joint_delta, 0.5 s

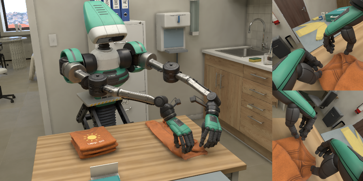R joints 87 -4 -87 33 -116 49 -152, 708 43 49, 0 0 -100, 96 28 0, 37, tips 15 21 124, 21 73 125, 4 73 125, -12 74 121, -28 76 109. L joints 87 15 -102 20 149 -48 -46, 725 141 45, -5 -38 -93, -85 50 -15, 4, tips 13 -36 123, 24 -56 127, 3 -56 126, -12 -56 122, -28 -58 110. Torso joints 229. Base. Camera 1564 -676 641, -83 48 -28, 51 86 -4

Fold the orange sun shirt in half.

R499462505444518527483500t500500500i500500500m500500500r500500500l500500500 L504520537531438490523535t501518501i498482498m501482499r500482500l501483499 T499
